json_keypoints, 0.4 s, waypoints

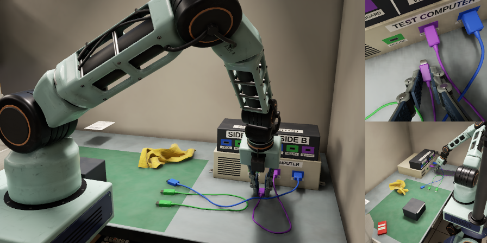R 431 -376 844, 45 -2 -89, -5 -100 0, 17. Base. Camera -460 -438 1282, 91 30 -27, 31 -95 -1
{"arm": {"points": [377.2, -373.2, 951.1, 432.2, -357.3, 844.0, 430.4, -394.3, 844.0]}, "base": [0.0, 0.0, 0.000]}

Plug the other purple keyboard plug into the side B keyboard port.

{"arm": {"points": [376.3, -371.3, 976.0, 430.8, -363.5, 868.8, 429.9, -383.9, 868.8]}, "base": [0.1, 0.0, 0.000]}
